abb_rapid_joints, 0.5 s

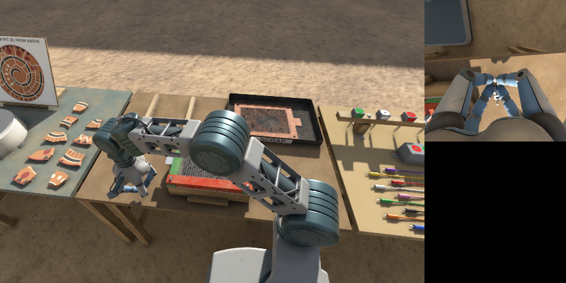R joints 4 -84 46 68 0 66 37, 314 471 42, 0 0 -100, 73 68 0, 14, tips 0 -18 156, 17 0 155, 0 15 155, -16 0 155. Torso joints 521. Base. Head 9 50. Camera 16 175 688, 64 10 -77, 16 -99 0
MoveAbsJ [4.3,-83.8,46.2,67.9,-0.3,65.7,36.9], vmax, fine, tool0;
g_MoveTo 14.1;
Set_thumb [0.0,-17.9,155.7];
Set_index [16.9,0.0,154.9];
Set_middle [0.0,15.2,154.7];
Set_ring [-15.7,0.0,155.0];
Set_torso [520.5];
Set_base [0.0,0.0,0.0];
Set_head [9.0,50.0];

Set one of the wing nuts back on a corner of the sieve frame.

MoveAbsJ [3.4,-81.3,35.6,67.0,-0.7,77.3,35.8], vmax, fine, tool0;
g_MoveTo 0.1;
Set_thumb [0.0,-15.1,153.7];
Set_index [10.1,0.0,151.9];
Set_middle [0.0,9.1,151.6];
Set_ring [-9.6,0.0,151.6];
